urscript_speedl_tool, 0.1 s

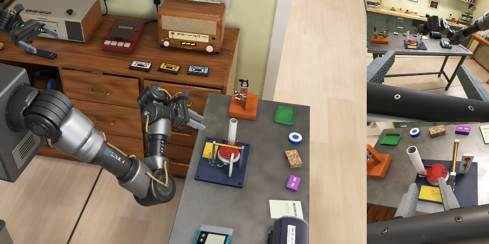R 63 1067 1153, 79 61 9, 11 0 -99, 36. L -509 916 1428, 85 12 -52, -53 0 -85, 110. Camera 1235, 0 68 73, 100 0 0

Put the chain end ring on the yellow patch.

halt
